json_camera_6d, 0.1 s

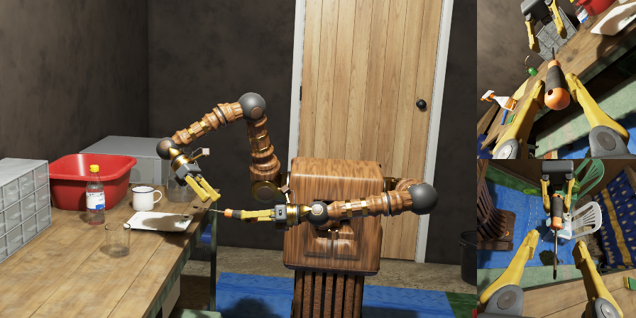R -88 114 1781, 65 70 -30, -37 -5 -93, 60. L 27 172 1743, -98 6 20, 21 28 94, 33. Camera 1522, 3 -97 -24
{"right": {"position": [-0.088, 0.114, 1.781], "rotation": [0.664, -0.713, -0.227, -0.374, -0.053, -0.926], "gripper": 0.060}, "left": {"position": [0.027, 0.172, 1.743], "rotation": [-0.005, -0.958, 0.287, 0.207, 0.280, 0.938], "gripper": 0.033}}

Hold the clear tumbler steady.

{"right": {"position": [-0.131, 0.104, 1.802], "rotation": [0.611, -0.710, -0.351, -0.542, -0.051, -0.839], "gripper": 0.060}, "left": {"position": [0.046, 0.156, 1.739], "rotation": [-0.141, -0.961, 0.237, 0.192, 0.208, 0.959], "gripper": 0.000}}
